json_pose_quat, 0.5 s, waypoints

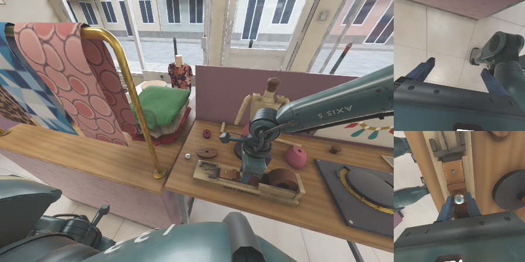R 380 -69 829, 0 0 -100, 100 5 0, 31. L 105 340 607, -1 0 -100, -1 -100 0, 110. Base. Camera 111 22 1221, 73 19 -65, 26 -97 0
{"right": {"position": [0.380, -0.069, 0.829], "rotation": [0.000, -0.690, -0.724, 0.000], "gripper": 0.031}, "left": {"position": [0.105, 0.340, 0.607], "rotation": [0.001, 1.000, -0.003, -0.004], "gripper": 0.110}, "base": [0.000, 0.000, 0.000]}

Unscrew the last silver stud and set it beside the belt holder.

{"right": {"rotation": [0.001, -0.688, -0.726, 0.000], "gripper": 0.000}, "left": {"rotation": [0.000, 1.000, 0.000, 0.000]}, "base": [-0.001, 0.000, 0.000]}
